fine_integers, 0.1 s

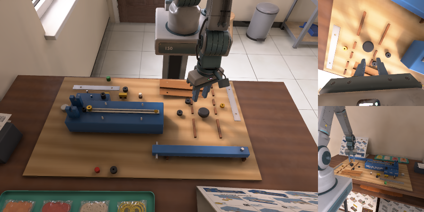R 474 36 89, 0 0 -100, 46 -89 1, 32. Base. Camera 978 -125 646, -63 2 -77, 0 100 3
47403,3613,8913,30482,7382,27,3190,0,0,0

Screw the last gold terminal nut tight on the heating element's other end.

46616,8898,7838,28519,13165,73,3190,-1,-1,-2
